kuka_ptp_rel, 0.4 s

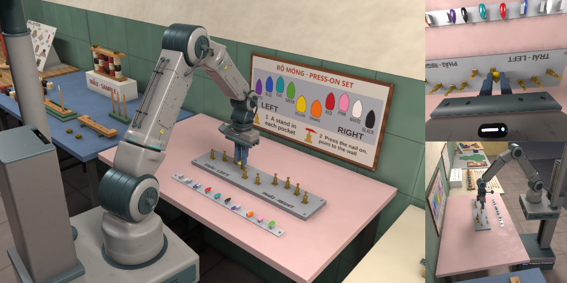R joints -18 32 -3 103 3 45 6, 548 140 905, 0 0 -100, -13 99 0, 16. Torso joints 500. Base. Camera -279 -731 1581, 56 69 -45, 78 -63 1

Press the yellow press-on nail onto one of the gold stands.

PTP_REL {A1 1.24, A2 1.87, A3 0.00, A4 -1.29, A5 0.17, A6 -0.58, A7 -1.32}
GRIP(0.0)
